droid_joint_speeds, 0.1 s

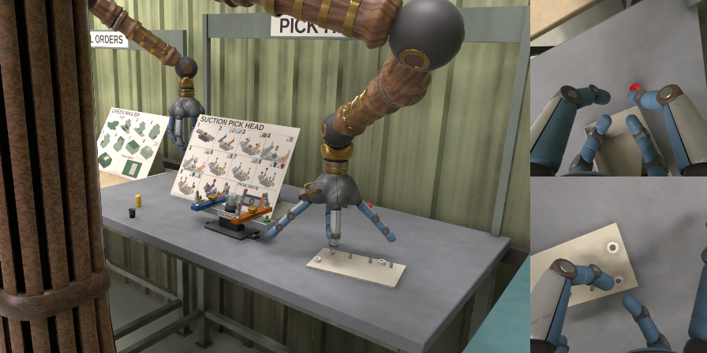R joints 76 78 -130 119 57 -63 19, 453 -380 40, 0 0 -100, 80 59 0, 25, tips 0 -23 163, 146 0 158, 0 22 163, -146 0 157. L joints 51 94 -125 91 93 -55 -121, 686 395 139, 0 0 -100, 93 36 0, 42, tips 0 31 179, 31 0 178, 0 -30 179, -30 0 179. Torso joints 533. Base. Camera -524 -940 507, 76 60 -26, 63 -78 3

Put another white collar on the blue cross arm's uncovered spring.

[-0.01, -0.05, -0.03, -0.06, -0.04, 0.03, -0.02, 0.87, 0.000, 0.000, 0.000, 0.000, 0.000, 0.000, 0.000, 0.000, 0.000, 0.000, 0.000, 0.000, 0.00, 0.00, 0.00, 0.00, 0.00, 0.00, 0.00, 0.79, 0.000, 0.000, 0.000, 0.000, 0.000, 0.000, 0.000, 0.000, 0.000, 0.000, 0.000, 0.000, -0.001, 0.000, 0.000, 0.00]
